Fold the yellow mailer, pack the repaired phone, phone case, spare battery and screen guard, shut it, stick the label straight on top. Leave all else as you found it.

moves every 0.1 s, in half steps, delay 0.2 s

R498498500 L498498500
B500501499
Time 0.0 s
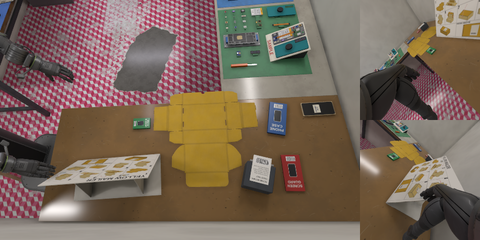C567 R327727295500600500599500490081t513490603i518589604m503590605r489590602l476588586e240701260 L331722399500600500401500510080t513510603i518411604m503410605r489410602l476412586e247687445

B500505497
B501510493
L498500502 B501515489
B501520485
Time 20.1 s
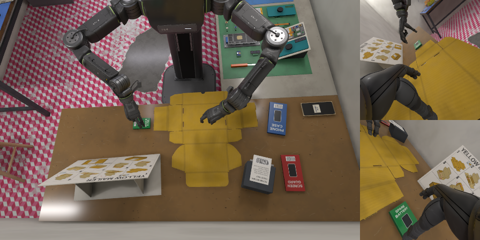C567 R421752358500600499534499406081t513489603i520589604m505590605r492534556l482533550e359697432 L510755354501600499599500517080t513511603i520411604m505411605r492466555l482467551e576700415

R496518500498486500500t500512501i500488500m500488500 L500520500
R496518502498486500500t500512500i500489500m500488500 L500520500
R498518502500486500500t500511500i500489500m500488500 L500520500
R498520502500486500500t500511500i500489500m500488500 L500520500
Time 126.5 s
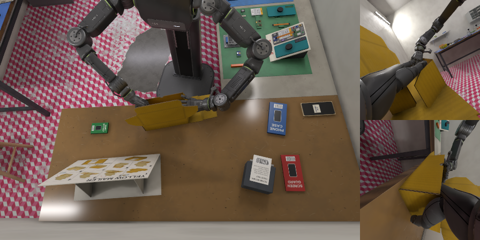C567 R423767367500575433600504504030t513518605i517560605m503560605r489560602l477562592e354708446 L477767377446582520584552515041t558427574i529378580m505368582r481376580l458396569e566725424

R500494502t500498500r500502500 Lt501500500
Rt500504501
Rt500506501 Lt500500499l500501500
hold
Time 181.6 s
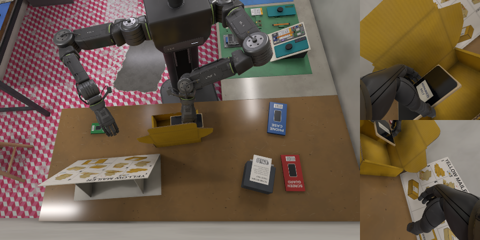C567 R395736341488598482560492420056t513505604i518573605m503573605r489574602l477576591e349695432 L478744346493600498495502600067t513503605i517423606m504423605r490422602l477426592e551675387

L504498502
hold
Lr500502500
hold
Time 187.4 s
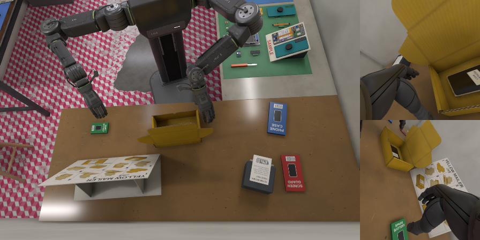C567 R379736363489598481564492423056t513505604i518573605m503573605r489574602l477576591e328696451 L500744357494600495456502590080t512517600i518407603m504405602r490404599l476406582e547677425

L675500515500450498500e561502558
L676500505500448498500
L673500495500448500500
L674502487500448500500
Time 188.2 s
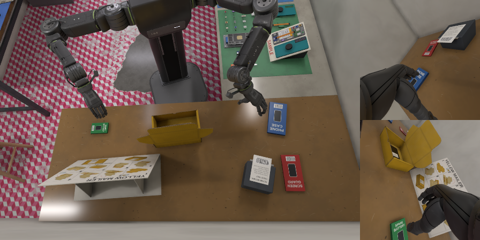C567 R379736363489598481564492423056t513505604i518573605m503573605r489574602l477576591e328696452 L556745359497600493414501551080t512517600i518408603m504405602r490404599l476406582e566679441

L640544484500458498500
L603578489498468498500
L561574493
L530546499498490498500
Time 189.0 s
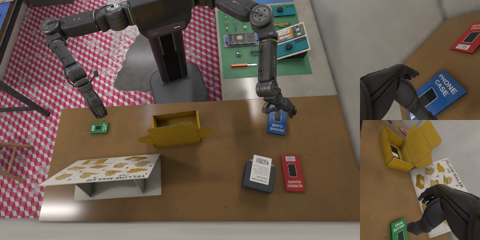C567 R379736363489598481564492423056t513505604i518573605m503573605r489574602l477576591e328696452 L588756355500600493402502521080t512517600i518408603m504405602r490404599l476406582e564690437

hold
L508524503t500499500i500497498r500501500l500501500e493510491
L514548503500498500500i500497498e489522487
L516568503i500497498
L512572501i500497498
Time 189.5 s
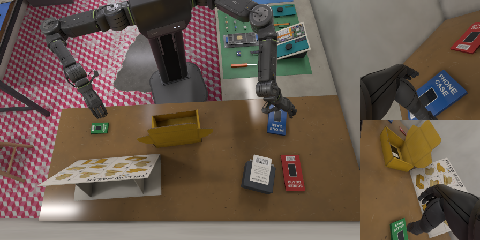C567 R379736363489598481564492423056t513505604i518573605m503573605r489574602l477576591e328696452 L588757355500600493402502521080t512516600i517408603m504405602r490404599l476407582e563690436

L508556503500498500500
L504534502l500500501
hold
hold
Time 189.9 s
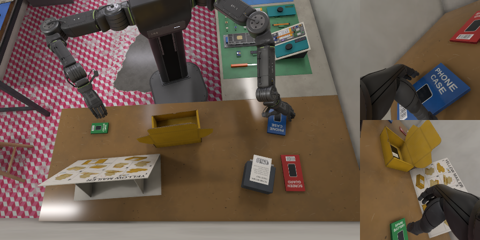C567 R379736363489598481564492423056t513505604i518573605m503573605r489574602l477576591e328696452 L590768355500600493402502520080t512515600i517408603m504405602r490405599l476407582e561696434

hold
Lt500498502i500504502m500503502r500502501l500506504
Lt500496503i500507503m500505503r500504503l500508505
Lt500495503m500505503
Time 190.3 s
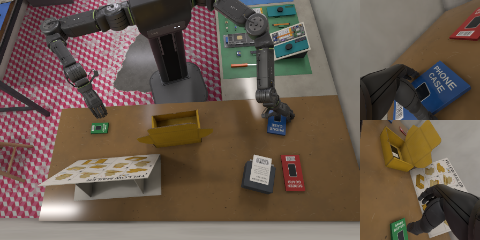C567 R379736363489598481564492423056t513505604i518573605m503573605r489574602l477576591e328696452 L590770355500600493402502520080t512516600i517408603m504405602r490405599l476407583e561697433

Lt500493503i500505501m500506502r500505502l500502501
Lt500498501m500506501r500506501
Li500497499m500505500r500506500
Lm500504499r500505500l500496498
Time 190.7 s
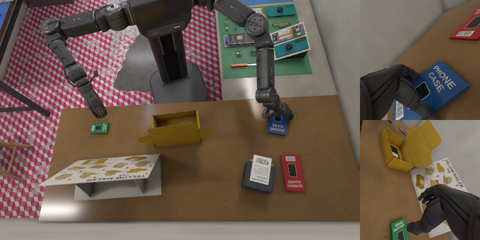C567 R379736363489598481564492423056t513505604i518573605m503573605r489574602l477576591e328696452 L590770355500600493402502520080t512512603i517416606m504411605r490410602l476415587e561697433

Lm500504500r500505500
Lm500505500r500505500
Lm500506500r500505500
Lr500499500
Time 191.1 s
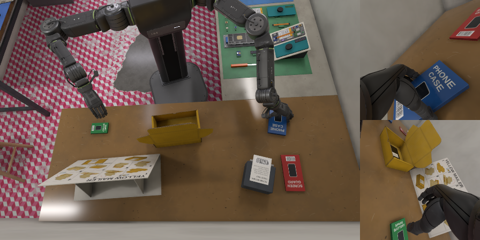C567 R379736363489598481564492423056t513505604i518573605m503573605r489574602l477576591e328696452 L590770355501600493402502520080t512512603i517414605m504415605r490417602l476411585e561697433

Lt500497501i500499500m500501500r500501500l500501501
Lt500491503i500502501
Lt500486504i500505502m500503501
Lt500484504i500507502m500505501r500503501l500501501
Lt500486503i500505501
Lt499486503i500506501m500507500
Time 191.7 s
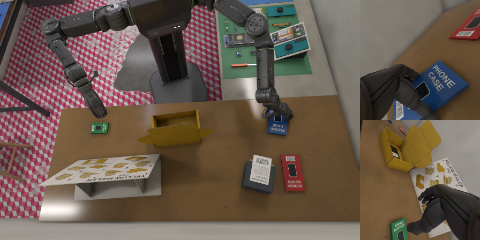C567 R379736363489598481564492423056t513505604i518573605m503573605r489574602l477576591e328696452 L590770355500600493402502520080t513510603i517415606m504417605r489417602l476411585e561697433

Lr500503500l500501500
Lr500502500
Lm500505500l500501501
Li500504501r500502500l500502501
L500494504
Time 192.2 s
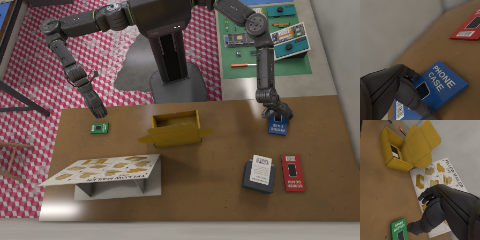C567 R379736363489598481564492423056t513505604i518573605m503573605r489574602l477576591e328696452 L590770355501600493402502520079t513510603i517416606m504419605r489419602l477415587e561697433

L500480504l500499500
L500448502r500503500l500496498
L500404502l500499500
L478380504500506500500e518430522
L445378509500516500500
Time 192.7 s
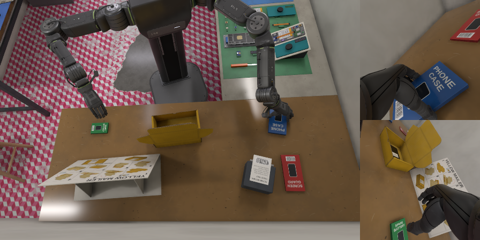C567 R379736363489598481564493423056t513505604i518573605m503573605r489574602l477576591e328696452 L590767355501600493402502520079t513510604i517417606m503419605r489419602l477415587e562696434

L404406516500528500500t499486503l500497499
L376442519500536500500
L356472522500542500500l499500500e508464519
L348488521500546502500
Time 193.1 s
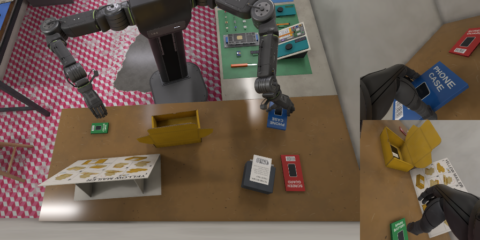C567 R379736363489598481564492423056t513505604i518573605m503573605r489574602l477576591e328696452 L583749356500600493404502527079t513510604i517417606m503419605r489419602l477414587e565684439

L343494523502546502500r501504501l500501501
L343496525502546502500l500501501
L341494522502546502500e480484480
L342494518500546502500r500502500e472486472
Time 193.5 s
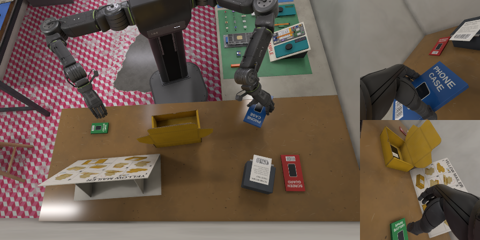C567 R379736363489598481564493423056t513505604i518573605m503573605r489574602l477576591e328696452 L559745359499600493413503549079t512510604i517417606m503419605r489419602l476415588e566679442

L343496510500548502500l500501501e463486463
L341498502500548502500e454492454
L342500494500546502500e441494445
L343500486500546502500e431498440
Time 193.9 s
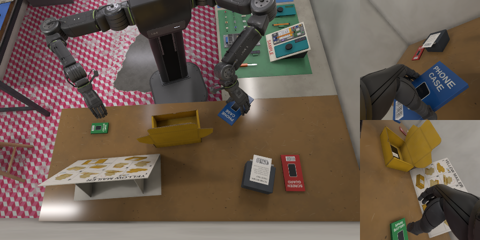C567 R379736363489598481564492423056t513505604i518573605m503573605r489574602l477576591e328696451 L533744361497600493428503570079t512510604i517417606m503419605r490418602l477417589e563677438

L345500481500546502500e427500441
L345500479500546500500r500503501l500499499
L345498479500546502500
L345498479500546502500l500496498e412508448
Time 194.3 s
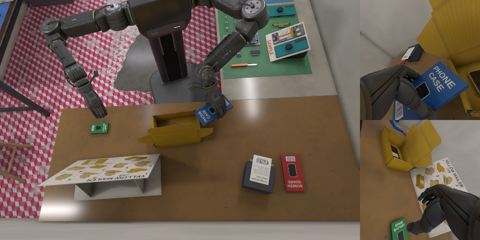C567 R379736363489598481564493423056t513505604i518573605m503573605r489574602l477576591e328696451 L504744358495600495452502588079t512510604i517417606m503419605r489418602l477418589e549676426

L345498479500546502500t499487503r500502500l500493496
L345500479500546502500
L373498483500538502500
L421498489500524502500
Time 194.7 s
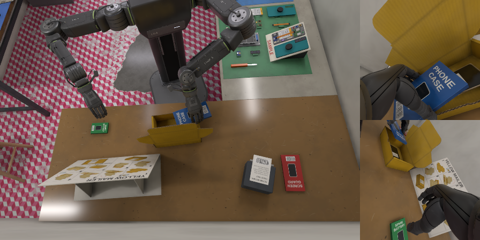C567 R379736363489598481564492423056t513505604i518573605m503573605r489574602l477576591e328696451 L479744354494600497476502597079t512510603i517417606m503419605r489418602l477412586e535678418

L464498497
hold
hold
L502498502
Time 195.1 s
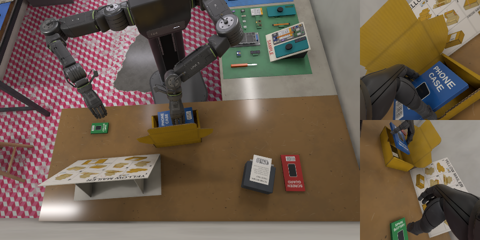C567 R378736363489598481564492423056t513505604i518573605m503573605r489574602l477576591e328696451 L465744352494600498489501599079t512510603i517417606m503419605r489418602l477410584e529680415

L502504498498500500500
L500526480
L499556460e467540485
L498590458e459560482
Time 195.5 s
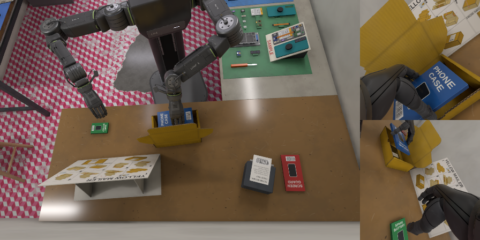C567 R379736363489598481564492423056t513505604i518573605m503573605r489574602l477576591e328696451 L465745351493600497490502599079t512510603i517417606m503419605r489418602l477410584e528680415

L501608470e467568487
L501600486e475564490
L502576496
L502542500
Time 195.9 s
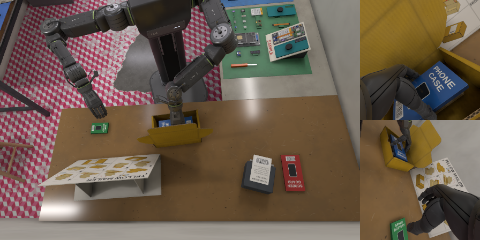C567 R379736363489598481564492423056t513505604i518573605m503573605r489574602l477576591e328696451 L465759345493600498490502599079t512510603i517417606m503419605r489418602l477410584e523688413

Lt500490503i500503501m501504500
L502506504t500497501i500501500m500501500r500501500
Lt500501500i500499500m500499500r500499500
Li500499500m500499500r500498500l500498499
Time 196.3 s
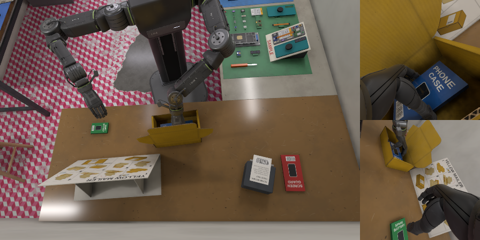C567 R379736363489598481564492423056t513505604i518573605m503573605r489574602l477576591e328696452 L465767344493600497490502599080t512511603i517417606m504419605r489418602l477410584e522694412

L502498502t500501500i500497499m500498500r500497500l500497498
Lt500501499i500497499m500497500r500497500l500497498
Lt500504497i500494497m500493500r500494500l500496497
Lt500503498i500495498m500491498r500492498l500498498
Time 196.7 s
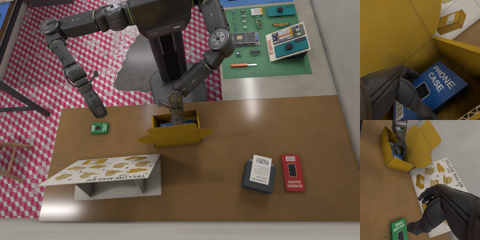C567 R379736363489598481564492423056t513505604i518573605m503573605r489574602l477576591e328696452 L465767345493600497490502599080t512513602i517415605m504417605r489416602l477408583e522694412

Lt501500500l499500500
Lt500498501i500498499l500502501
Lt500498501l500503502
Lt500499500r500499500l500503502
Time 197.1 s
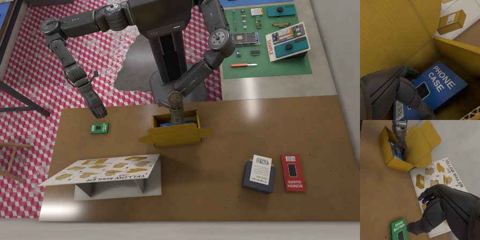C567 R379736363489598481564492423056t513505604i518573605m503573605r489574602l477576591e328696451 L465767344493600497490502599080t513515601i517409603m504408604r489408601l476406581e522694412

Li500499500
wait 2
Ri500501500
Rt500495500i500507499m500503500r500501500
Rt500485498i500518496m500512498r500507499l500503499
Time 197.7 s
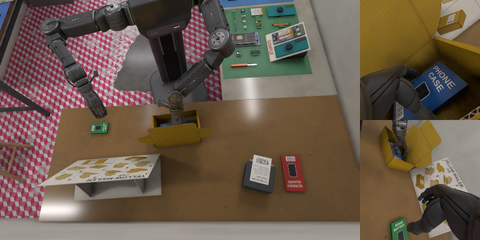C567 R379736363489598481564492423056t513505604i518573605m503573605r489574602l477576591e328696451 L465767344493600497490502599080t513514602i517408603m504407603r489407600l476409583e522694412

Rt500472492i500527491m500525493r500516498l499510496
Rt499472487i500526488m500527490r500525493l498521487
Rt499480488m500523489r500526489l497525481
Rt500489491i500510493r500518491l498518485
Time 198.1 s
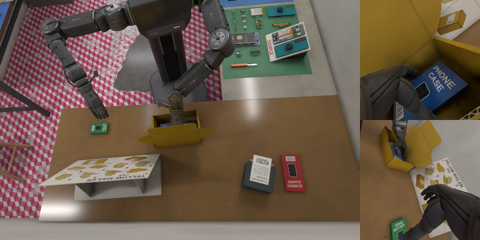C567 R379736363489598481564492423081t512484601i518596599m503592601r489585601l476582589e328696451 L465767344493600497490502599080t513514602i517408603m504407603r489407600l476409583e522694412

Rt501495495m500508495r500509494
Rr500506495l500504496
R498502500500504498500t501502502i500497502m500497502r500497502l502497503 L502490504
R485524489505524490500t500509507i500491507m500490508r500490508l502491508 L501446508
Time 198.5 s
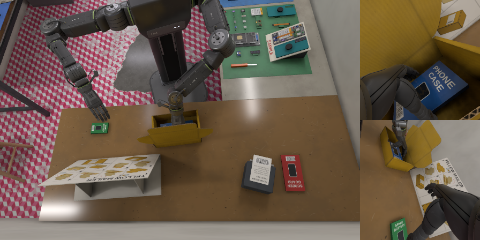C567 R379736363489598481564492423081t512469590i518609590m503610591r489607590l474603572e328696451 L465767344493600497490502599080t513514602i517408603m504407603r489407600l476409583e522694412

R468548475510548483500t500512509i500488509m500488509r500489509l501489510 L505396516e520434506
R455568466514568475500t500510507i500489508m500488508r500489508l500489509 L523372534500496500500
R449576461516576473500t500506504i500488507m500488507r500487506l500491506 L552378551498490498500
R447578459517578471500t500504502i500488506m500488505r500487504 L593412556498484496500
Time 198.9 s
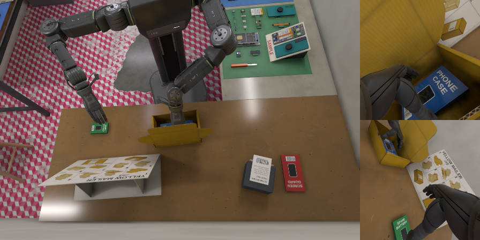C567 R376741361492599486550492414081t513478597i518600598m503600599r489599597l477592583e328696451 L465757346493600497490503599080t513514602i517408603m504407603r489407601l476409583e523690413

R451574462516574473500t500505502i500490504m500490503r500495502 L630442553496478496500t500503499i500497498m500497499r500497498l500497498e600450549
R464552473510554481500t500507504i500497502m500496501r500496500 L652466547497474494500e605464557
R481528486505530490500t500507504i500498501m500497500r500498500 L663476544497470494500t500502499e605470565
Rt500504502i500498501 L665480546497470494500t500501499m500499499e600478571
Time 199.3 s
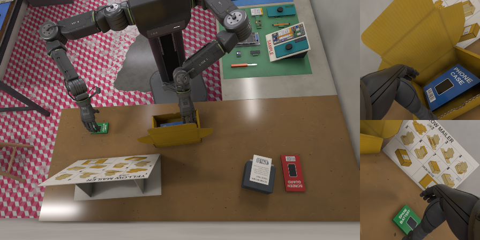C567 R368754354505600497509497400081t513485601i518586605m503586605r489587602l477585587e329695445 L480743354496600494481505598080t513515601i517407602m504406603r489405600l476408582e536678418

Rt500505502 L665480546495470494500e598484579
Rt500502501i500499500 L664484550495470494500e593492584
Rt500507502i500497501m500498501 L664490552495470494500e587498588
Rt500502500i500500499m501500500 L664494554497470494500e582502593
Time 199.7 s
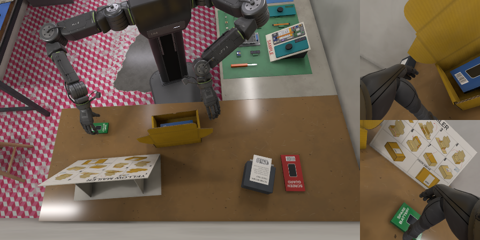C567 R366756353507600498501498400081t513492604i518585606m503585605r489585602l477585587e329695443 L507739361500600491465509593080t513516600i517405601m504404602r489404599l476406582e554673430

Rt500506501i500498500m500499500 L662498556497470494500
Rt500499500i500501500m500501500 L662500558497470494500
Ri500504499 L661502560495470492500e563522604
L661502560495470492500e555524605
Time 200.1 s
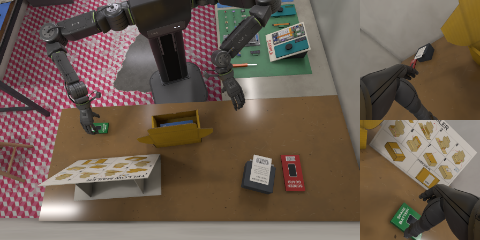C567 R366756353507600498501498400073t513497605i518581607m503584605r489585602l477585587e329695443 L533738369505599488450513586080t513516600i517405601m504404602r489404599l476406582e568673446

R500498502i500502499 L659502560495470494500e547528604
L660500558495470494500e539534602
L660500558495470494500e533544601
L660500558495472492500e526548597
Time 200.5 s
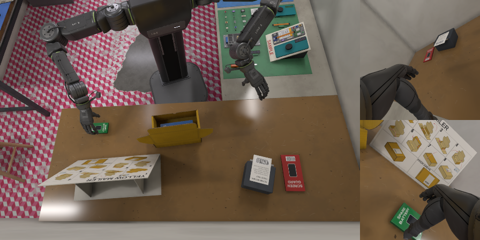C567 R366756353507600498501498400078t513494605i518585606m503585605r489585602l477585587e329695443 L559738379511598486437517576080t513516600i517405601m504404602r489404599l476406582e578677464

L660500558495472492500e518546590
L660500558495470492500e511540577
L660500558495470494500e506534567
L658500558495470494500
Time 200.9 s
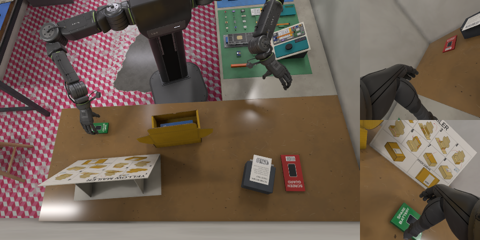C567 R366756353507600498501498400078t513494605i518585605m503585605r489585602l477585587e329695443 L586739388517598486427522564080t513516600i517405601m504404602r489404599l476406582e582685480

L650500555495472494500
L607500541497480494500
L560498523
hold
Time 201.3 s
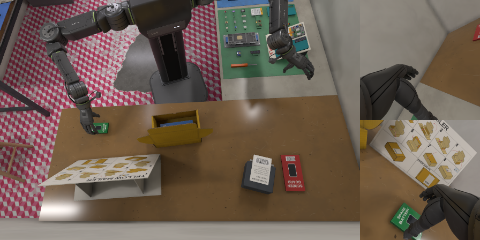C567 R366756353507600498501498400078t513494605i518585605m503585605r489585602l477585587e329695443 L611739398522597486418526551080t513516600i517405601m504404602r489404599l476406582e583690491

hold
hold
hold
hold
hold
